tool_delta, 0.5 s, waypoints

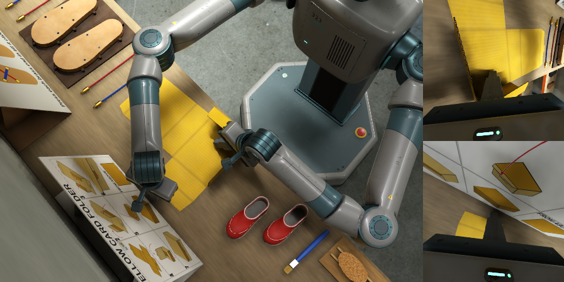R -151 1402 384, -3 100 1, -88 -3 47, 0. L 29 1398 544, -40 84 36, -62 -54 56, 0. Base. Camera 1414, 0 93 37, 100 -1 0

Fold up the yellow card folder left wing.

R493501495527499501500 L499497505501500500500 B500499500
